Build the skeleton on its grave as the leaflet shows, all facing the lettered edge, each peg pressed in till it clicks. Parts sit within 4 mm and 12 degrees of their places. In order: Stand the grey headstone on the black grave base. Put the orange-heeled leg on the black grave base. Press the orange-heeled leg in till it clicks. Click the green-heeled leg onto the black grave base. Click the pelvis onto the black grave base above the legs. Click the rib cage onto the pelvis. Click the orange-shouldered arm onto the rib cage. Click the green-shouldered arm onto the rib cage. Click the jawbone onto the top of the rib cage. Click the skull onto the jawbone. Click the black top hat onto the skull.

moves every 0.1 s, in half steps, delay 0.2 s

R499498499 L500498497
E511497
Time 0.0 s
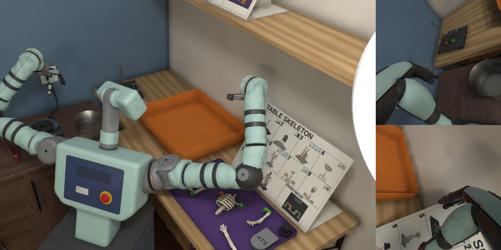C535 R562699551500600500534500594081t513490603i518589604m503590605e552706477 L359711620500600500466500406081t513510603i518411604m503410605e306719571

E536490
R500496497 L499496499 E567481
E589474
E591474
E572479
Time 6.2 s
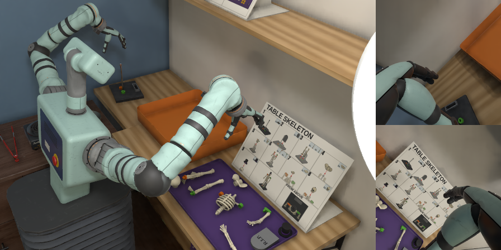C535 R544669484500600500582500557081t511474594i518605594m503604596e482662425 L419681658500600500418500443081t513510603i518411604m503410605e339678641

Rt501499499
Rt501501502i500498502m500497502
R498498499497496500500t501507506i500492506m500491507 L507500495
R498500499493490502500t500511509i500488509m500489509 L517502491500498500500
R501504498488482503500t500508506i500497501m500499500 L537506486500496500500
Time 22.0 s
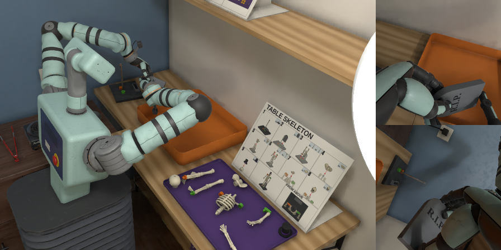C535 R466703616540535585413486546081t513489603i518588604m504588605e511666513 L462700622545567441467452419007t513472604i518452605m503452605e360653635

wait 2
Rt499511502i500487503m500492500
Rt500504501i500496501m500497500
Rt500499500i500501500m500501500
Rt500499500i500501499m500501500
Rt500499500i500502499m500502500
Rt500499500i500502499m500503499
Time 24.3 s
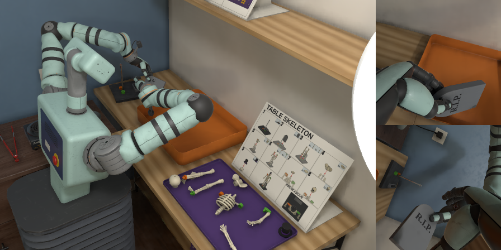C535 R463699606539537584414482547081t513479598i517599598m503599600e511663507 L461700623545568442465454418007t513472604i518453605m504452606e359653635

R556480432494504531500e518506395 L496494528535514504500
R567482433495504529500e512510387 L494500533541516506500
R573484435495504526500e505516387 L492506539542518508500
R576486438493504525500e495516392 L491510541543518510500
R578488439494502523500 L489514547540518514500
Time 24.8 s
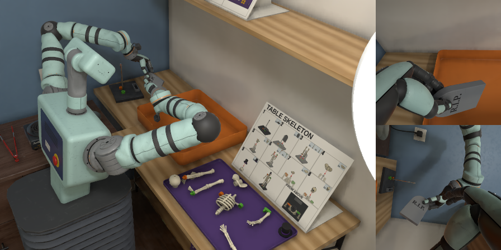C535 R478694586530551581423462552081t513479598i517599598m503599600e515664475 L460700633535587464454482413007t513472604i518453605m504452606e359653635

R580488440496502522500 L488516551539518515500
R584490441493504522500 L487520556539518518500
R586490443493504522500 L485524562538520520500
R584490444496502522500 L484528563537520521500
R583492446497502520500 L479530565536520523500e507514511
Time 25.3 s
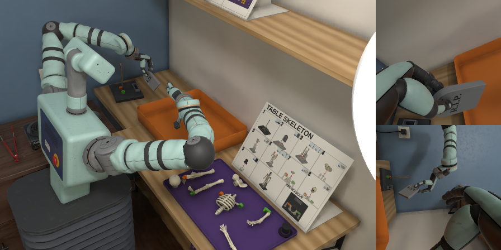C535 R500692569520560577435449556081t513479598i517599598m503599600e508665451 L457707650516599495439506421007t513472604i518453605m504452606e361654636

R586494445494504521500 L477532568534520524500
R586496445494504521500 L475536572534520524500
R585498447494504521500 L472538572533520526500
R586500448493504522500 L469540572532520527500
R586500448494504523500 L469540572531520529500
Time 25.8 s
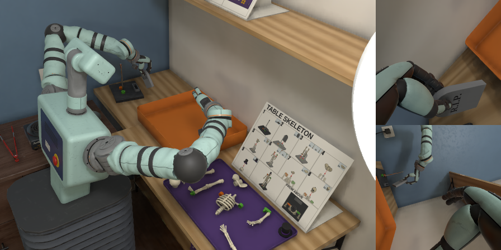C535 R523691554509566575448439560081t513479598i517599598m503599600e504667442 L450717671495596527422513439007t513472604i518453605m504452606e362657639

R587504451495504526500 L467540571528520529500t503479492i499514494m500508496
R587510454492504529500 L467538565523518526500
R582516457491504531500 L468536561521516522500
R569522467494506531500 L470532555518514519500
R556526478494506531500 L471526546513510515500
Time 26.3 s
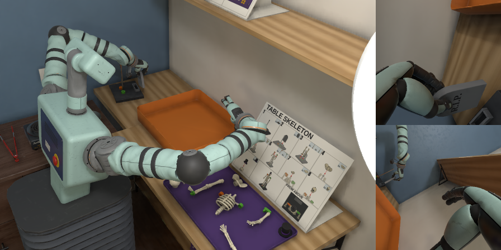C535 R546693540492570571467431565081t513479598i517599598m503599600e507670445 L441729691479583552410505457007t514472604i519453606m504452606e364660641

R537524488493504522500 L475522539508506509500
R518518496496502512500 L480518532505504504500
R504508498498502506500 L481514528
L483510522
L486506515
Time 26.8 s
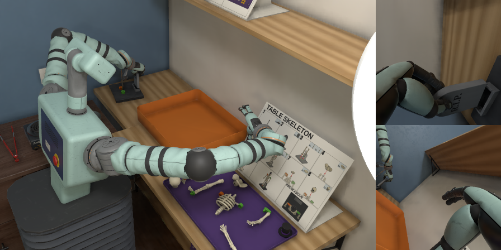C535 R554699537481571568482429568081t513479598i517599598m503599600e511673451 L436735703476577559407500463007t514472604i519453605m504452606e366663643

R498496499 L491502508
hold
hold
hold
L498496499
hold
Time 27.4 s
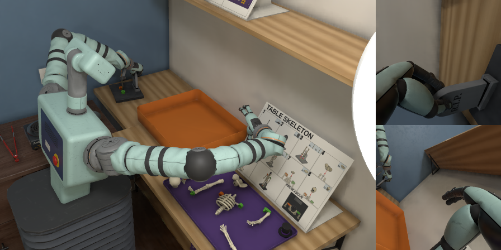C535 R554699537482571568482429569081t513479598i517599598m503599600e511673451 L434737706476577560407500463007t514472604i519453605m504452606e366664643

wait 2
R496498499 L497496500
Le503504502
hold
R498496499
hold
L498500499
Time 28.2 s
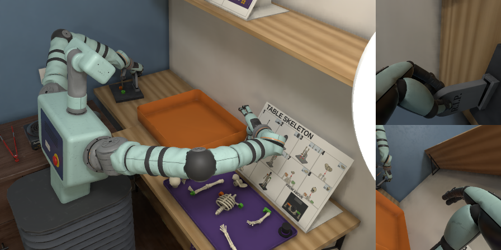C535 R554699537482571568482429569081t513479598i517599598m503599600e511672450 L434737706476577560407501463007t514472604i519453605m504452606e365664643

L498502499503500500500
L498504499506500499500
L497504498504502498500
L497506498
L498508499501500498500
L498508499
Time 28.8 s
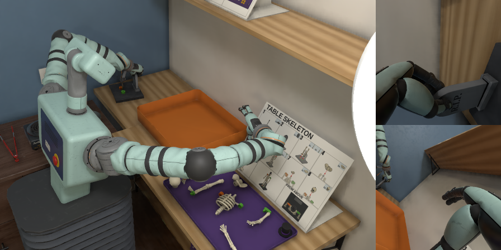C535 R554699537482571568482429569081t513479598i517599598m503599600e511672450 L434739706477575562407502463007t514472604i519453606m504452606e365666644

L498510499
L498510499
L497508498
L498502499t504479492
L498502499
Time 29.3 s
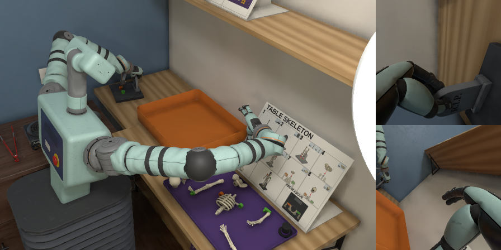C535 R554699537482571568482429569081t513479598i517599598m503599600e511672451 L434742706478575562407503463007t514472604i519453605m504452606e367667644

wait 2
Lt502489496i498507497m500504498
Lt500499500i500500501m500501500
R497496500 Lt500501500i500499500m500499500
Lt501501500i501499500m500498500
Lt501502500i501498499m500498500
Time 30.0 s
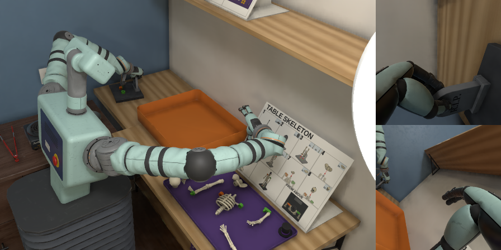C535 R554699537482571568482429569081t513479598i517599598m503599600e511673451 L434742706478575562407503463009t513473605i519452606m504452606e367667644

Lt501502500i500497500m500497500
Lt500508500i500490500m500491500
Lt500505500i499492500
Lt499503500
Li499498500m500499500
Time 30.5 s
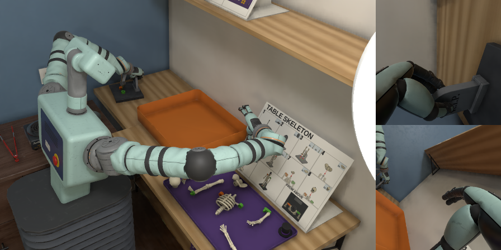C535 R554699537482571568482429569081t513479598i517599598m503599600e511672450 L434743706478575562407503463021t513479605i519445606m504445606e367667645

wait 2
R496498499498498499500t500505503i500494504m500494504 L498494496
R491500498494496501500t500510506i500489506m500488505 L499490494
R481508495486492502500t500511505i500487506m500487504 L501480488
R467518494479488501500i500487504m500488502e498484509 L506466479
R451528492472486501500t500508502i500490502m500490501 L511452470
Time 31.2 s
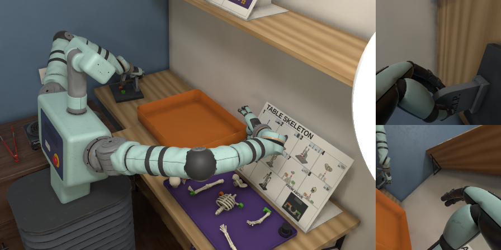C535 R554700537481572566481431570081t512484600i517594602m503594603e511672451 L434742706478575562407503463025t513480605i518442606m504442606e367667644

R435540489467484500500t500509501i500491500m500488500 L513438464
R427550486470482499500t500506501i500489500m500488500 L515430458501498498500
R425554485473484499500i500489500m500488500 L517424452
R430556486476486499500t500506500i501488500m500488500 L518420448500498497500
R431558487478486498500t500511500i501488500m500489500 L520420445e495486491
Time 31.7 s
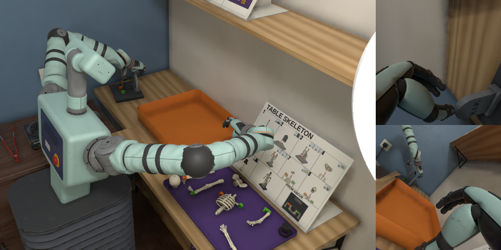C535 R539710535472586543471450582065t512498604i517576605m504574605e509669449 L437728697478575562407504463025t513480605i518442606m504442606e361663642

R433562488478486496500t500512500i500495500m500495500 L520424442
R438566492479484494500t500512500i500495500m500496500 L520428442
R447566494482484494500t500512500 L518440448
R458560495484488495500t500502500i500497500 L515460458500500503500
R471546498488492496500t501508499i500493499m500496499e512498524 L509480472499500504500
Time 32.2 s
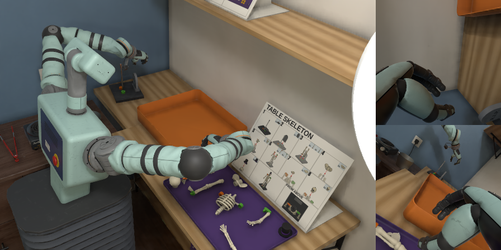C535 R520729531471594519458470586039t512510604i518562605m504561605e508669448 L443708682479575562408505462025t513480605i518442606m504442606e358658639

R483528499494494498500t500503500i499500500m499500500 L505494484
R493512499t500506499i500497499m500499499 L501500493
R496502499t500501500i500503500m500502500 L497500498500502500500
hold
R498496499m500501501
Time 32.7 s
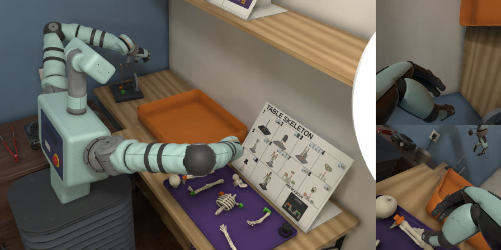C535 R513741531473596508451479585025t513520604i518557605m503558605e510669452 L446703675477575562407503463025t513480605i518442606m504442606e361654637

hold
hold
hold
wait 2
R496512499
R492528501
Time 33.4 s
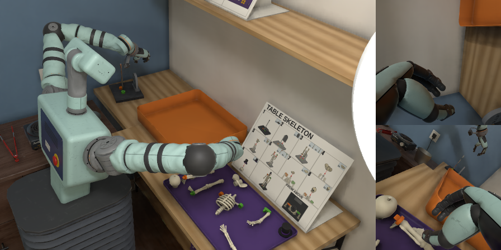C535 R513741531473596508451479585027t513520604i518559605m503560605e510669452 L445703675478575562407503463025t513480605i518442606m504442606e361654637

R486540502500500497500
R484548500
R484544500
R486536502500500500500
R490524500
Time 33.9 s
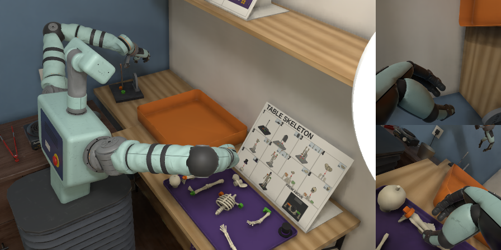C535 R510752531473596508451479585027t513520604i518559605m503560605e513673455 L445703675478575562407503463025t513480605i518442606m504442606e361654637

R496512499
hold
hold
Rt500502500i500498500m500497499
Rt500504500i500496500m500495499
Rm500495500
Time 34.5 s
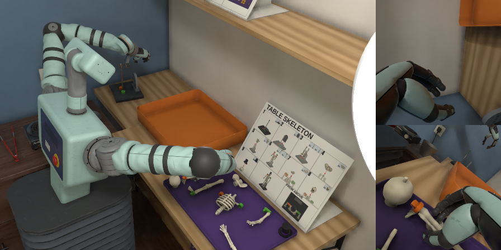C535 R509756532473596508451479585027t513520604i518559605m503559605e514675456 L445703675478575562407503463025t513480605i518442606m504442606e361654637

Rt500504500i500496500m500496500
Rt500503500i500496500m500496500
Rt500503500i500496500m500495500
Rt500503500i500496500
Rt500501500i500496500m500501500
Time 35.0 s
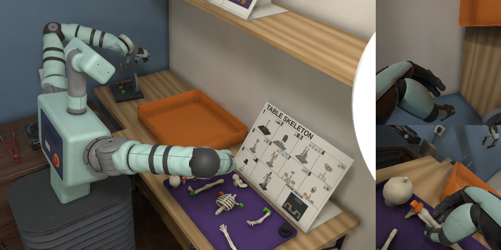C535 R509756532473596508451479585014t513525604i518553605m503552605e514675456 L445703675478575562407503463025t513480605i518442606m504442606e361654637

Rt500499500i500496500m500501500
Rt500503499i500499499m500498499
Rt500508498i500497499m500496499
Rt501512497i500495498m500495499
hold
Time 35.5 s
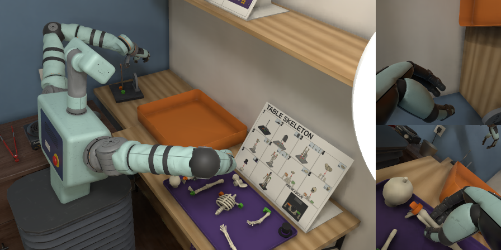C535 R509756532473596508451479585012t513525604i518550605m503551605e514675456 L445703675478575562407503463025t513480605i518442606m504442606e361654637

Ri499494498
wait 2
R497488500 L498496499498498496500m500499500
R496472505501496498500 L497496498494496488500
R495452513507490495500 L497494495490494477500
R492436524509486492500 L498494493485492468500
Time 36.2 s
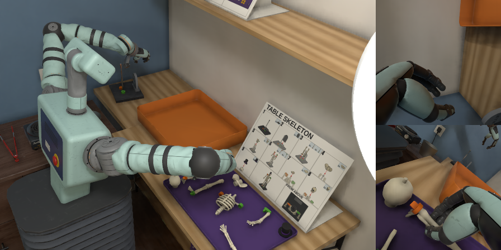C535 R509755532474596508451479585011t513527604i517550605m503550605e514674455 L446703675479576561408505462026t513480605i518442606m504442606e360655637

R486428535513478487500 L499494492481492462500
R480430542518470484500e498472522 L499496492478492460500
R474438546522468482500 L501498488475492457500
R469444549522466482500 L502498484475492457500
R463450550524466483500 L504498482474494459500
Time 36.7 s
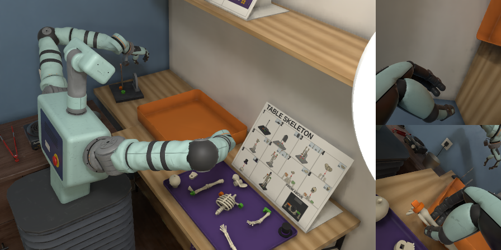C535 R507739540482597514435477572011t513527604i517550605m503550605e513668457 L446703673499588547415524454026t513480605i518442606m504441606e352662639

R459456552526466483500 L505500481474498462500
R461460553528468484500 L506500479473500463500
R461464556530468485500 L507502478471500462500
R463470557530468488500 L508502476468502463500
R464474559531470489500 L510504475468504463500e481524498
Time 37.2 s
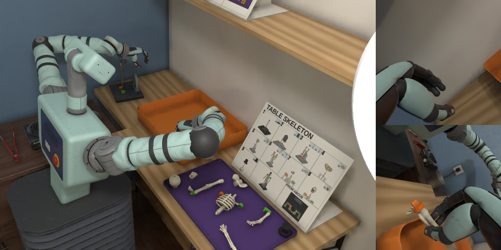C535 R498726556492594532412478541011t513527604i517550605m503550605e514665466 L449703668532592523430540441026t513480605i518442606m504441606e344673641

R465474564533472490500 L511504473469504465500e486520499
R466476570535470491500 L509504472467506467500e487524500
R467480575537470491500 L512504471465510467500
R466484580537472491500 L512506471463512469500
R464488581538474494500 L512506471465512470500
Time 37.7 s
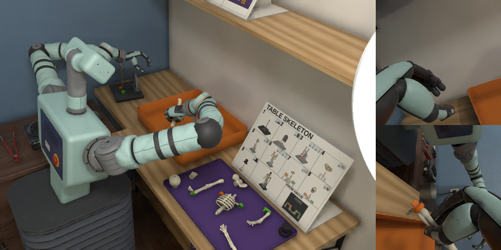C535 R488719575488582556402482506011t513527604i517550605m503550605e517667481 L453705660562578495442541430026t513480605i518442606m504441606e338682641

R464494581538476497500t500510497i500495498m501496498 L512508471464514472500
R467502578538478497500 L515506471463516473500
R471510573537480498500e491552569 L515506471463518473500
R481518564531482499500 L515508471461520475500
R492524549524488501500 L514508473463520479500
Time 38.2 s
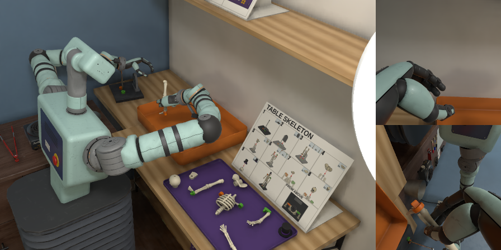C535 R478716599476559577403491476010t513527604i517550605m504550605e518679502 L458707652577551462443530424026t513480605i518442606m504441606e337689643

R502522530516494502500 L514508473464522482500
R506514512507498501500 L513508474462522483500e528500517
R504506501503500500500 L513506474463524486500e531514519
R500500497e499504502 L513508474463526486500e535524520
L513508477463528489500e536528518
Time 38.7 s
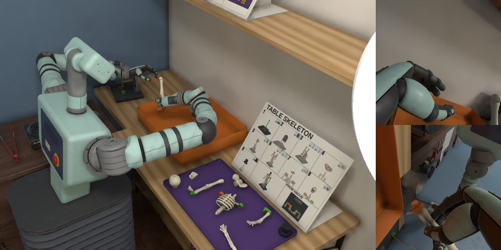C535 R476721612466544583407497464010t513527604i517550605m504550605e516690513 L463709643572512432431513429026t513480605i518442606m504441606e345694647

L512508479465530493500
L512510479467528494500
L513508480471524495500
L508506483480518497500
L504502488488510499500
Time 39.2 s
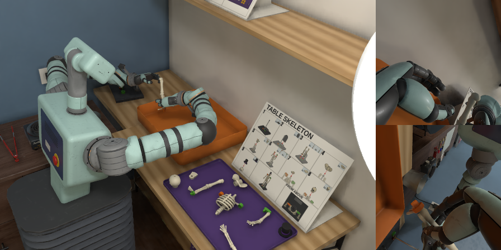C535 R476722612467544583407497464010t513527604i517550605m504550605e516690513 L465711638553482417415499447026t513480605i518442606m504441606e353701651

L501500493496504499500
hold
L500496497
hold
hold
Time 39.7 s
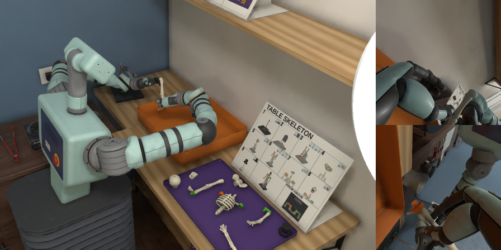C535 R476721612467544583407497464010t513527604i517550605m504550605e516690513 L467712635544472415411495455026t513480605i518442606m504441606e357704652

hold
hold
R499496494 L499496494
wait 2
R500496497
hold
L502496491499498502500
L506494479493494505500
L513490467489490507500
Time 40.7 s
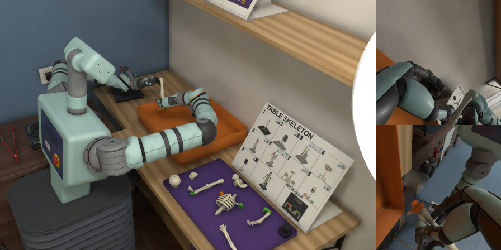C535 R477721612467544583407497464010t513527604i517550605m504550605e516690513 L467712635545473415411495455026t513480605i518442606m504441606e357705652

L520486455488488509500
L521484453491490508500
Ri500496499m500496498 L520484458
L516488470
L511492483
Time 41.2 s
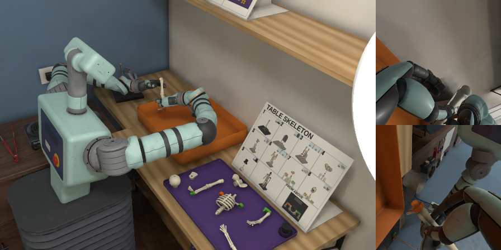C535 R476721612467544583407497464010t513527604i517550605m504550605e516690513 L471709626553469421415485449026t513480605i518442606m504441606e356709651

L506494489
hold
hold
L498496496t500496500i500504500m500504500
Lt500494500i500507500m500506500
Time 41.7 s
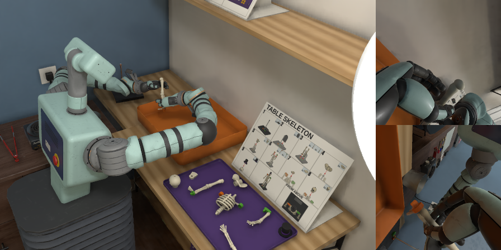C535 R476721612467544583407497464010t513527604i518550605m504550605e516690513 L474708622554469422416484449026t513480605i518442606m504441606e359713651

Lm500506500
Lt500495500i500507500m500506500
Lt500495500i500507500m500506500
Lt500495500i499507500m500506500
Lt500500499i499502499m500506499
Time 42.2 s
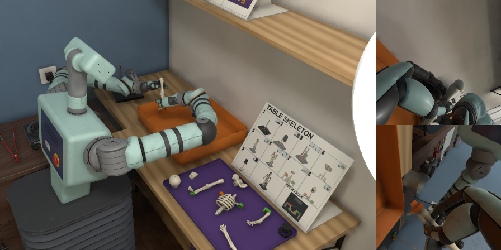C535 R476721612467544583407497464010t513527604i518550605m504550605e516690513 L474708622554469422416484449011t513473605i518450606m504450606e358713651

Lt500497499i499504498m500502499
Lt501491498i500507498m500502499
Lt501486496i500508497m500502498
Lt501485496i499510497m500504498
hold
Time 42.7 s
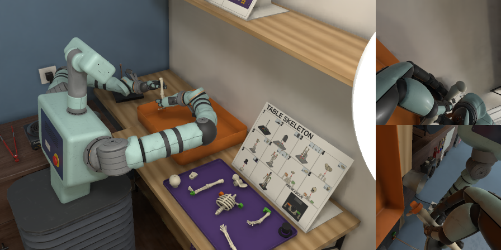C535 R476721612467544584407497464010t513527604i518550605m504550605e516690513 L474708622554469422416484449007t513473605i518453606m504453606e358713651

hold
Rt500505499i500498500m500498499 Lt501487496
Rt499500500i500499500m500499500 Li500510496
Rt500499500i500501500m500501500
Rt500499500i500502500m500502500
Rt500499500i500503500m500503500
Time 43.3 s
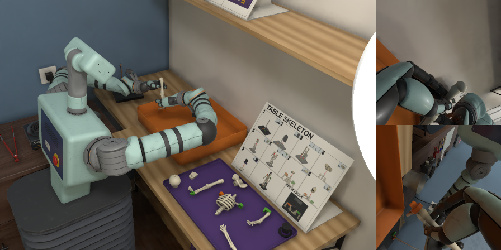C535 R476721612467544583407497464012t513526604i518550605m504550605e516690513 L474708622554469422416484449007t513472605i517453606m504453606e358713651

Rt500498500i500503500m500503500
Rt500493500i500508500m500508500
hold
Rt500496500
hold
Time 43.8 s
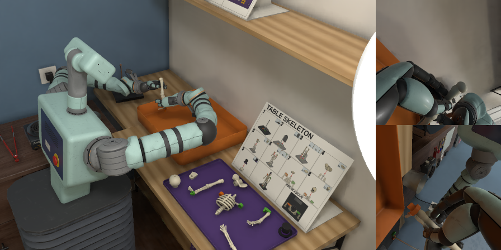C535 R476721612467544583407497464020t513522605i518555605m504555605e516690513 L474708622554469422416484449006t512472605i518453606m504453606e358713651

Ri500501500m500501500
hold
R499496494
R502494491
R505490484
R508484473
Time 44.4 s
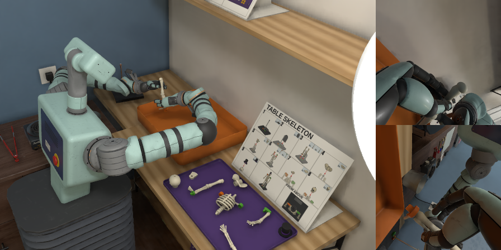C535 R477721612467544584407497464030t513518605i518560605m504560605e516690513 L474708622554469422416484449006t512472605i518453606m504453606e358713651

R511480466 L496496499500498500500
R514478463 L489494507499496502500
R511480466 L477492520499492504500
R508486473 L460490538498486506500
R505490484 L448492553499478507500
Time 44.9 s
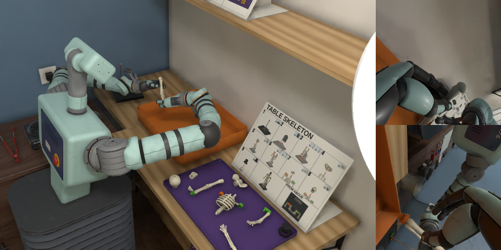C535 R480717603467544584406497465030t513518605i518560605m504560605e519687504 L471708625557469424418482446006t512472605i518453606m504453606e355711650

L441494563500472510500
L434496568501470511500e430482466
L434498568503470510500e431496461
L434500565505468509500e438506459
L431502565505468509500e442512457
